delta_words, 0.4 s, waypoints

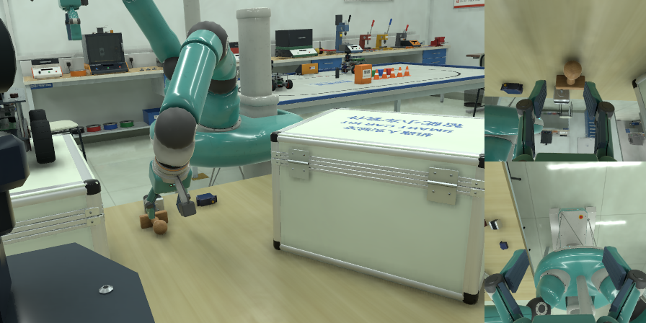R -462 12 1265, 0 100 0, -44 0 90, 96. L -176 353 858, -24 83 50, -90 0 -43, 52. Camera 420, -1 29 96, 100 5 0

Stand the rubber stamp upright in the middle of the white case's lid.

R right 0 L left 21 down 45 away 16 tipaway 1 tipleft 1
